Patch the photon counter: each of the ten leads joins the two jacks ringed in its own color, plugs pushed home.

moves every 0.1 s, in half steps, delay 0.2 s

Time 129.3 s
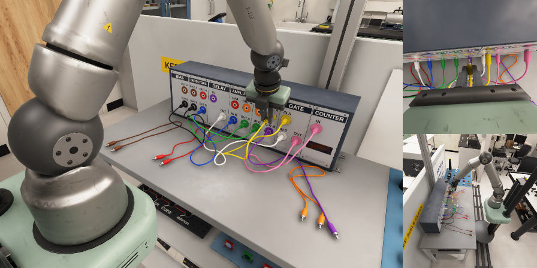C530 R554583416522593530580500440012e491461363

R508500514
R510498515501500498500
R511498516
R515498518504500498500
R515500521
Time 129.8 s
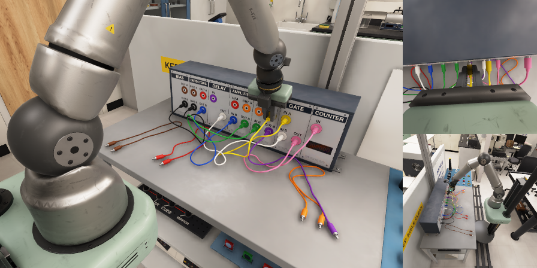C530 R557583419522593530580500440012e492463366

hold
hold
R505500508502500497500e496500502
R500500500501500498500e492496502
R498500499e497496498
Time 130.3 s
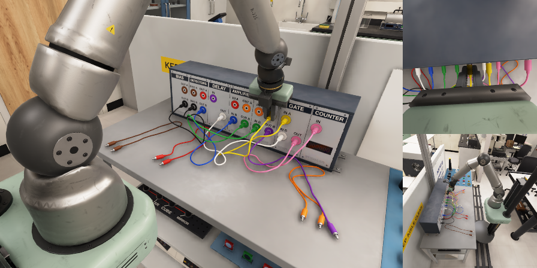C530 R557583420522593530580500440012e492464367

hold
hold
R498500499500500500513
hold
hold
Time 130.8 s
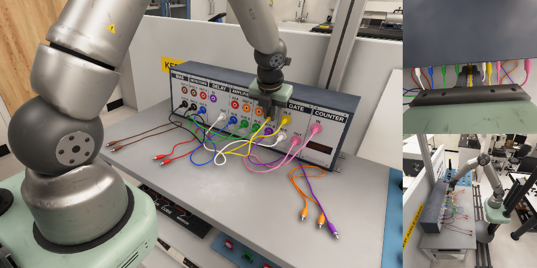C530 R557583420522593530580500440025e492464367

hold
R497490493
R490472485
R486460473500510500500
R488460458500530500500
R493476449499552502500
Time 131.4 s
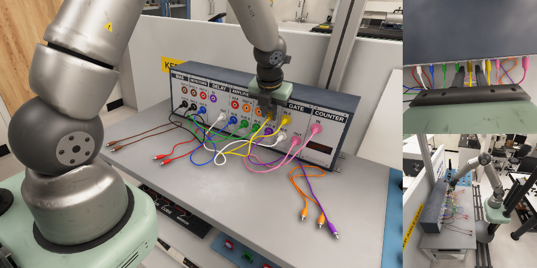C530 R556580418523593530580500440025e489462365

R503502444499572502500
R511518443498582499500
R512522444498584499500
R512522444500584500500
R512524444500584500500
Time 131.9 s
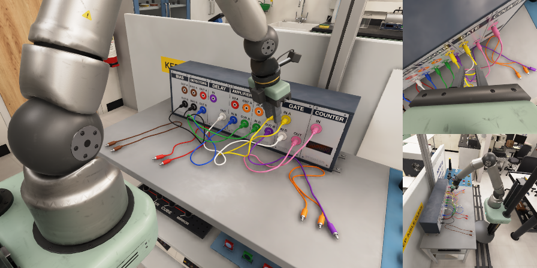C530 R556577404534593514538500408025e475459371

R512522444498584499500
R512522444498584499500e477574589
R511522443500584500500
R511522443500584500500
R511522443500584500500
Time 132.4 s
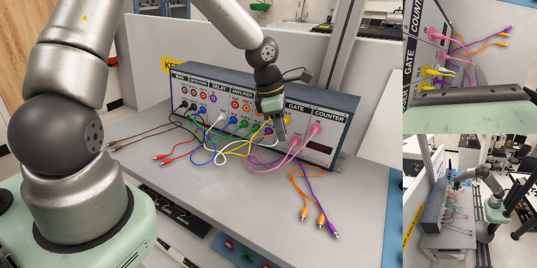C530 R559583389534593485460500409025e466474394

R511524443500584500500
R511524443500584500500
R512522444500584500500
R511524443500584500500
R511530439500584500500e575562499
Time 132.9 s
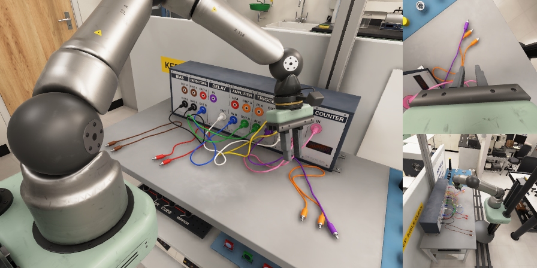C530 R562589372510593464403500474025e478497408

R511540439500578500500e578560491
R512548442500566500500e576552482
R510544452500548500500
R506534466500530500500
R502522480500516500500
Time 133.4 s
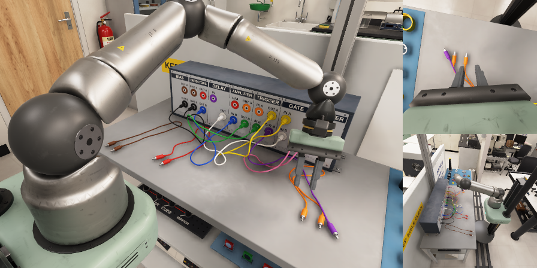C530 R565598357485593466408500540025e495510406

R501510491500506500500
hold
hold
R500500500500500500500
hold
hold
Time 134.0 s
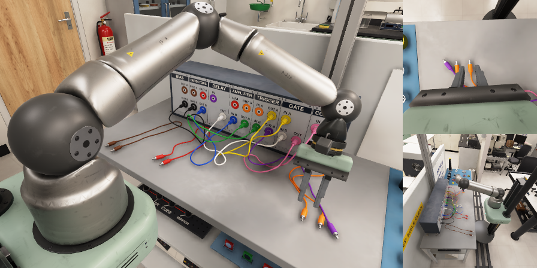C530 R566604352480593468416500554025e501514404

R500520500500500500494
R501540498
R501542498
R500532500
R500522500
R500514500
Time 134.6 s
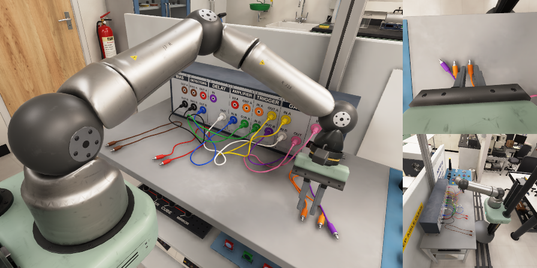C530 R566611351479593468416500554019e503518404

R500506500
R500502500500500500482
hold
hold
hold
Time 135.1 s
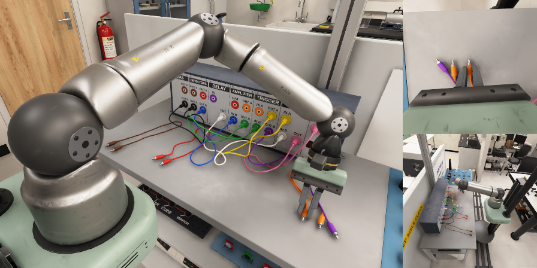C530 R566614351479593468416500554012e504520404

R500496500500498500500
R500480500500494500500
R499462502500486500500e480476507
R495442509500472500500e462460512
R487430518500456500500e441444516
R473438533500438500500e418436521
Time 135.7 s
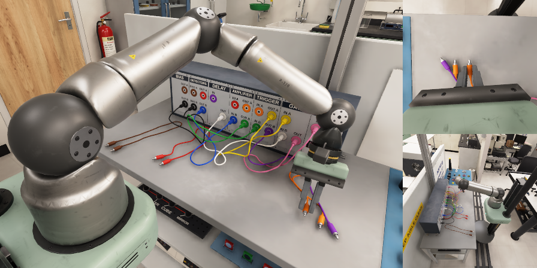C530 R565606352484593466410500543012e499514405

R461456549500426500500
R454466557500422500500
R454470557500420500500
R455472555498420499500
R454472557497420501500
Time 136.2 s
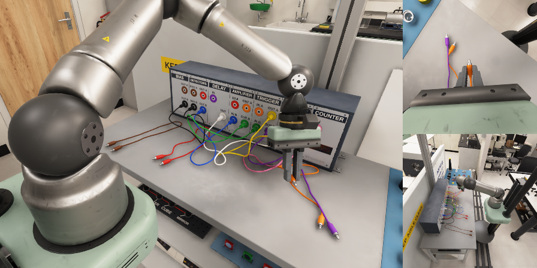C530 R556594363506593464401500483012e479499408

R453472558499418502500
R455472559502418501500
R456472558502420501500
R454472557500420500500
R453472558500420500500
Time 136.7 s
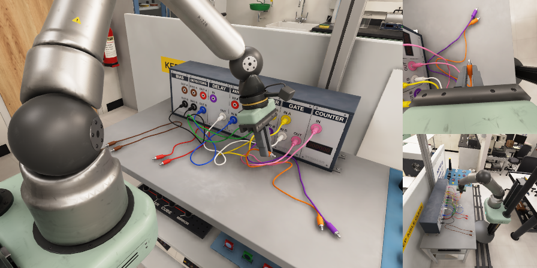C530 R544586380531593479442500418012e457476397

R455472559500420500500
R462474564500418500500
R470476570500420500500
R481482582499422502500
R496488593499424502500
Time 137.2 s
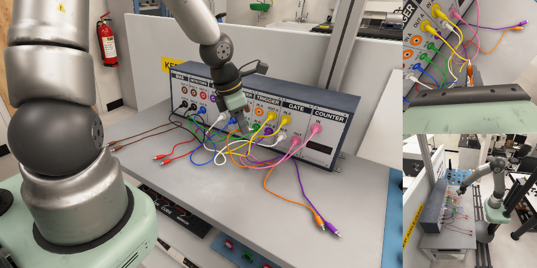C530 R532579397537593506517500401012e454457374

R511494598502432501500
R521500594502442501500
R523510579502456501500
R521520562502470501500e550524525
R514528539502484501500
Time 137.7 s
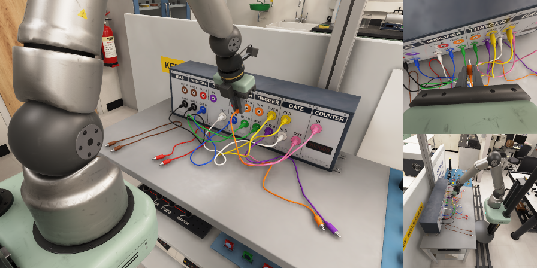C530 R533577422526593527573499431012e469455366

R508532521500492500500
R507520509500498500500
R503508502
hold
hold
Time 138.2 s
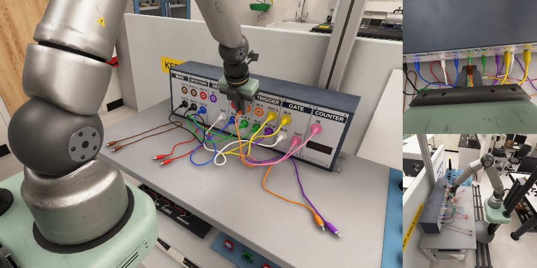C530 R536583429522593530580500440012e479460372

hold
R505500508500498500500
R511502513
R512502514
R511498513
R508500514501500498500
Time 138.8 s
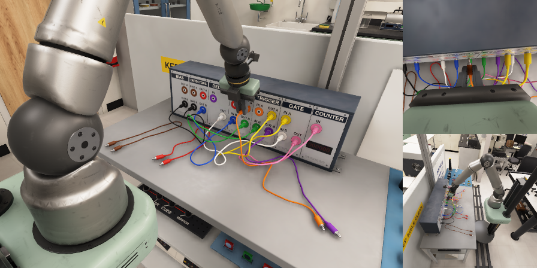C530 R537583431522593530580500441012e480461373

R511500516504500498500
R513500517
R515500518
R512500514
R511500513
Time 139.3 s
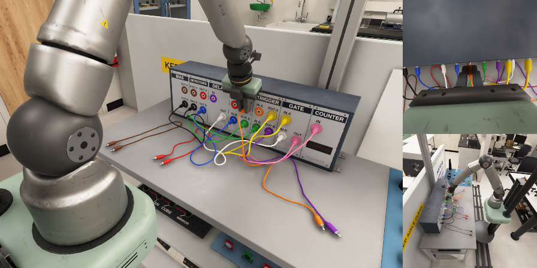C530 R539583434522593531581500441012e481463374

R506500506
R499500497501502498500
R498500496
R498500496500500500500
hold
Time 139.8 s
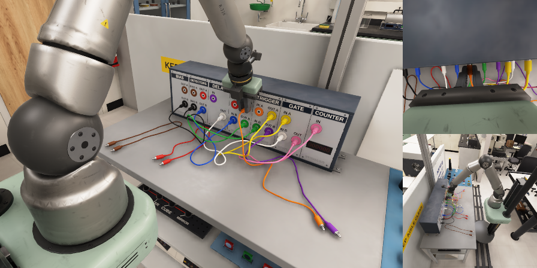C530 R539583434522593530580500441012e480462374

hold
R498500496499500502513
hold
hold
hold
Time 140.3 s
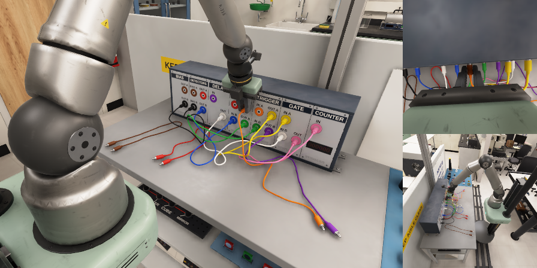C530 R539583433522593531580500441025e481462374

R496490495
R491474488
R491462472500508500500
R495458453500524500500
R507474434498544499500
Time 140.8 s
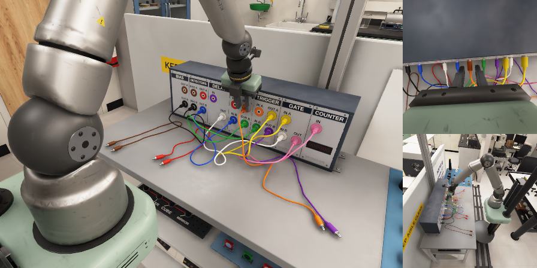C530 R538579431522593530580501440025e479460372

R524504421498564499500
R537524415500576500500
R542528414500582500500
R542526411500584500500
R542528411498582499500
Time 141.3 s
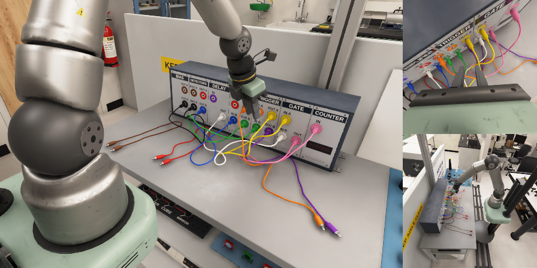C530 R543578411534593514537501407025e468458373

R540528410498582499500e489558577
R539526411500582500500e501566575
R539526411500582500500e520570568
R542526411500582500500
R542528411498582499500
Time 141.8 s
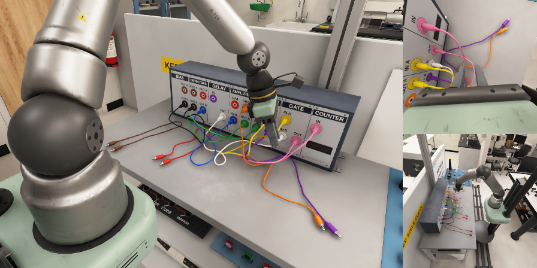C530 R554585386534593485460500408025e464471391

R540528410498582499500
R538530413500578500500
R536534417500570500500
R535540423500556500500
R529544431500544500500
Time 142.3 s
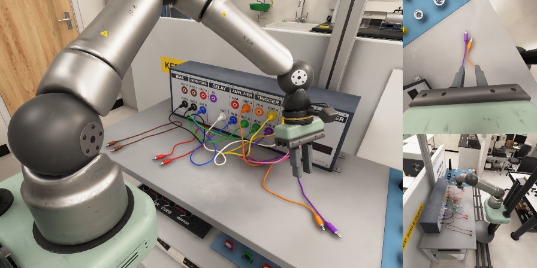C530 R566593362514593465407500463025e480492404

R523540446500532500500
R517530464500520500500
R511518478500510500500
R505508491500504500500
R501502498
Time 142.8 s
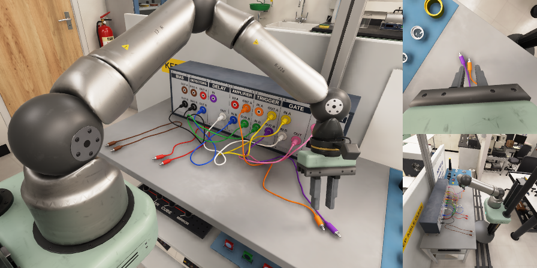C530 R572603346501593462400500496025e499506401

hold
hold
R500500500
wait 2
R498520499500500500493
R497540498
R499542497e508528507
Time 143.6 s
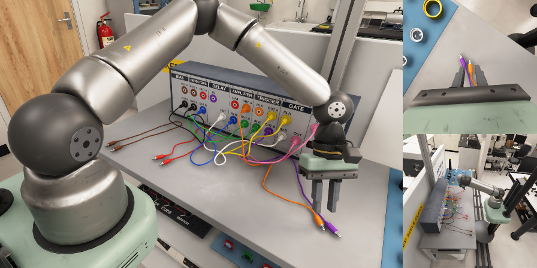C530 R573604346501593462400500496025e500506401

R500534500
R500524500
R500514500
hold
R499512497502500501483
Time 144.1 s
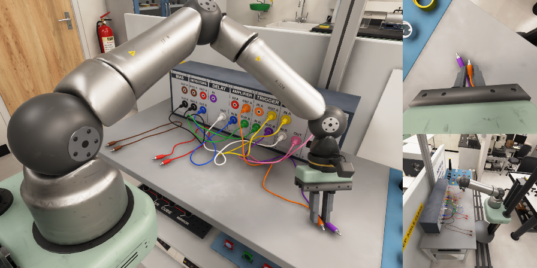C530 R572612346502592462400500496017e502512402

hold
hold
hold
R498508496501500503500
R497490498501494503500
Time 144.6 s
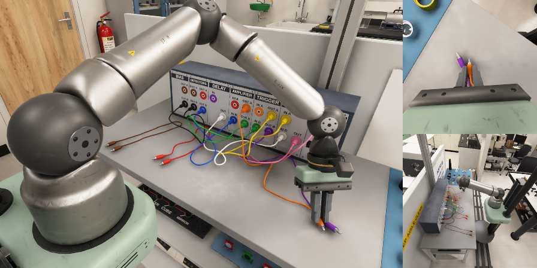C530 R573612346503593462400501496012e502511402

R496468500501488503500
R492438509500474500500
R484426523500458500500
R466436545500438500500
R453450563500424500500
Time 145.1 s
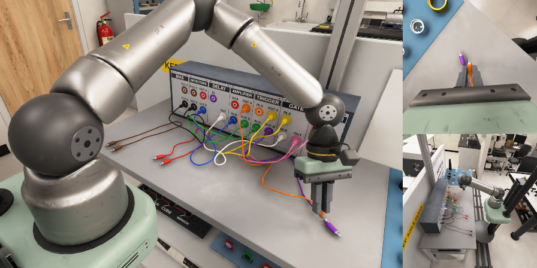C530 R571603347508593463402500480012e498504402

R445458572499418502500
R444462574499416502500
R443464576500414500500
R443464576500416500500
R444464574500416500500
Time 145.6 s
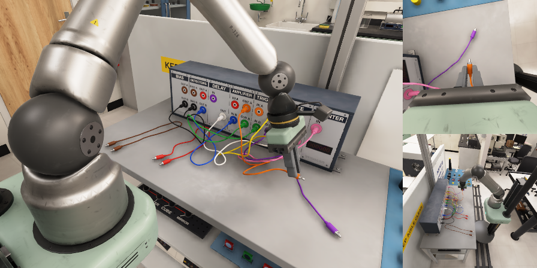C530 R557590365530593478442500419012e477476393

R446464575500416500500
R448464576500416500500
R452466583499416502500
R468472593499420502500
R484480600502426501500
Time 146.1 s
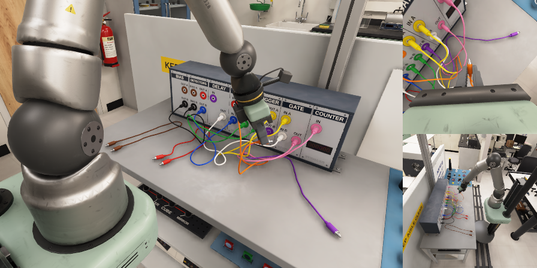C530 R542580387537593507520500402012e467456369

R506490604502436501500
R521498601502448501500
R525512587501460503500e552526526
R523520567502470501500
R517528545500484500500
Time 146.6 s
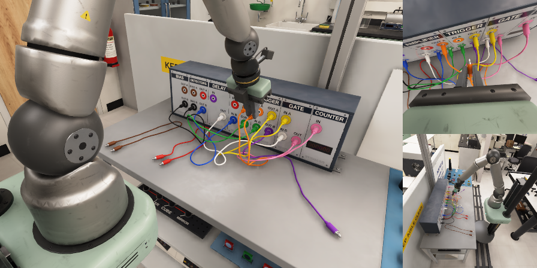C530 R542577414526593527573500432012e476454361

R513532524500494500500
R506522510
hold
hold
hold
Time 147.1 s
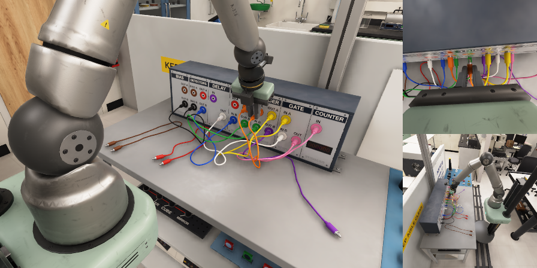C530 R545583423522593530580500441012e486460367

hold
R504498505500498500500
R508494510500496500500
R507494509
R506498506
R508500510
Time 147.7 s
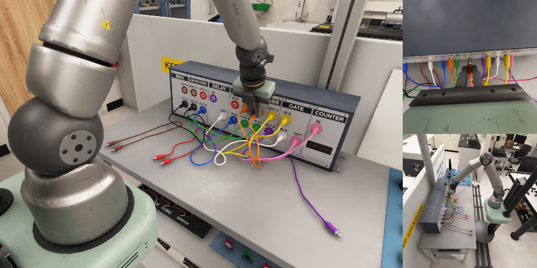C530 R546582424522593530581500442012e486461367

R509500512
R510498515504500498500
R514500520
R515500521
R518498525
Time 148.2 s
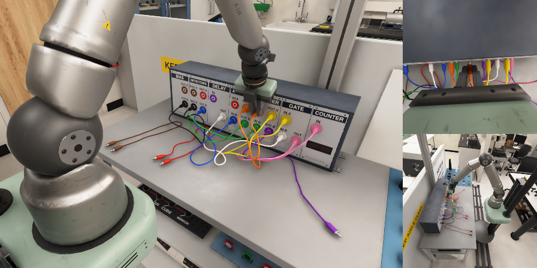C530 R548582426521593530581500442012e487462368

R519496523506500494500
R515498518
R506500506504500498500
R498500499501500498500
R498500496
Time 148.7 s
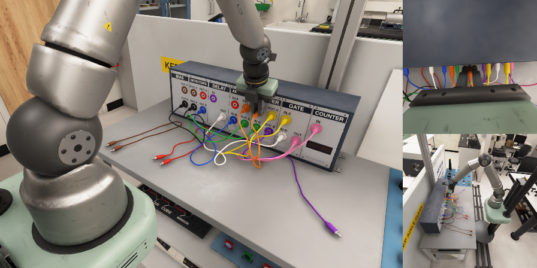C530 R549582427521593530582500442011e487463370

hold
hold
R498502496499500502510
R498502496499500502507
hold
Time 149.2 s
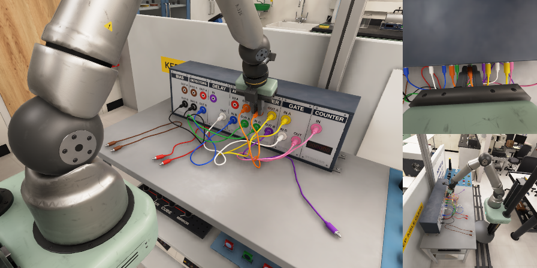C530 R549582427522592531582500442011e487462369

hold
R500502500500502500500
R498510496500504500500
R498512496500504500500
hold
hold
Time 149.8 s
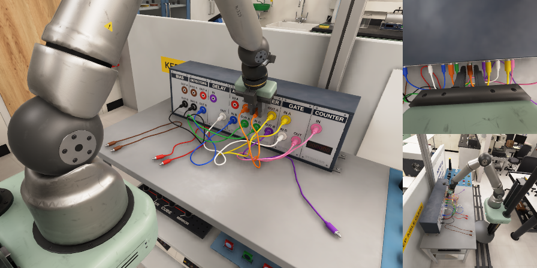C530 R548583426522593530581500441018e487462369

R498500499500500500482
hold
hold
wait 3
R502500501496502502500
R503500502492502505500
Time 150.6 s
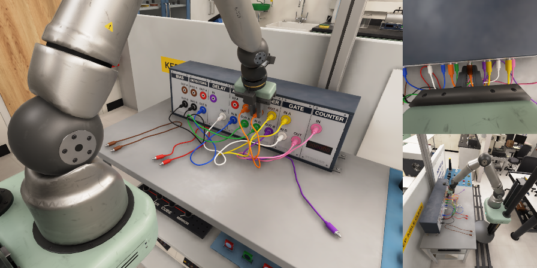C530 R548584426522593531580500441012e487462369

R506500506
R512500512501500498500
R515500518
R519500523
hold
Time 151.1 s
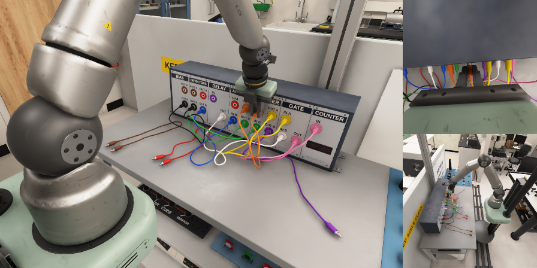C530 R548583426520594527580500440012e486463372

hold
R508500507
R503502499502502497500
R499502497501502498500
R499500497500500500500
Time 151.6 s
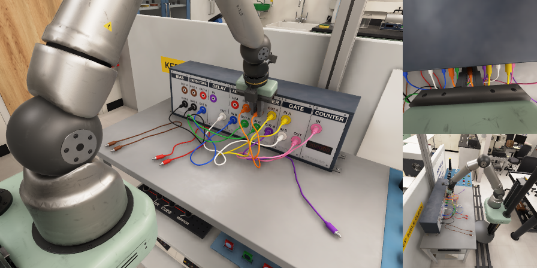C530 R548583427520594527580500440012e486464372

hold
hold
R499500497500500500512
hold
hold
